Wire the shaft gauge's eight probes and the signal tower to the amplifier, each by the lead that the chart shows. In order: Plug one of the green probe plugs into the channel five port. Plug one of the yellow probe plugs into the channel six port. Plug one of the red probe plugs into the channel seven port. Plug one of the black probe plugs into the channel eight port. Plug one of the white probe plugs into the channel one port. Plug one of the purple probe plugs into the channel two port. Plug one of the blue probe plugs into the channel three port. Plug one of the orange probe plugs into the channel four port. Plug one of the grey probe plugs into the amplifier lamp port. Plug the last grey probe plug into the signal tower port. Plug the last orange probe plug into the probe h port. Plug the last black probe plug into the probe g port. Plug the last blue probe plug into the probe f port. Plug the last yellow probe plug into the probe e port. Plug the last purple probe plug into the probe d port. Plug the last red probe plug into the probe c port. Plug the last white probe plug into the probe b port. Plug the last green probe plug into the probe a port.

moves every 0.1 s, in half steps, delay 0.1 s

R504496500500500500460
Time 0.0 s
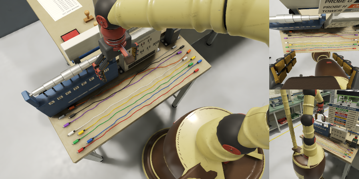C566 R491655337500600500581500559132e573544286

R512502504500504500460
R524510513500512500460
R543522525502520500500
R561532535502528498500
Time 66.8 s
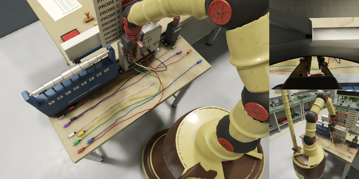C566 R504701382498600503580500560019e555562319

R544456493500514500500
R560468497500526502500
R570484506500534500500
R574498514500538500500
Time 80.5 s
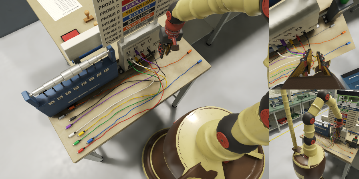C566 R547699386498600506599501517019e575555314

R586528506500540498500
R584528508500538498500
R584528510500538498500
R584528512500538498500
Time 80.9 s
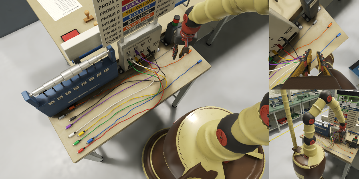C566 R566705388500600506599501487019e581556317

R584530514502538498500
R584530516502538498500
R582530520500540498500
R579530526500540498500
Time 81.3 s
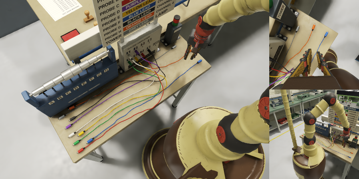C566 R584712392501600506591501459019e587559323

R575534530500538498500
R571538532502538496500
R559544527502538496500
R542548521502538498500
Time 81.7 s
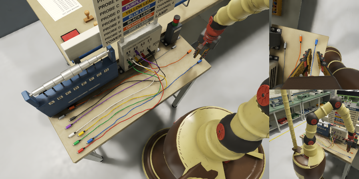C566 R601721398503600505575500434019e594566333

R524542513502532498500
R510530506502520498500
R502518500502510498500
Re501504524
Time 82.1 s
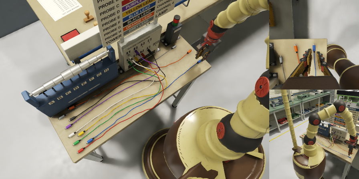C566 R606729401505600504560500420019e597573340

R500498498500500500500
hold
hold
R500510498
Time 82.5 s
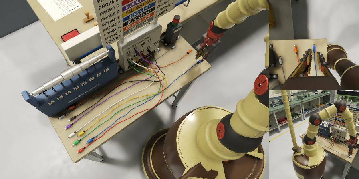C566 R606730401505600504560500420019e597573342

R500522498
R500534498
R502534498
R502530496
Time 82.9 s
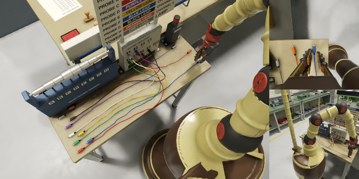C566 R606736402505600504560500420019e598576345

R500522498
R500514498
R500508498
R500502498
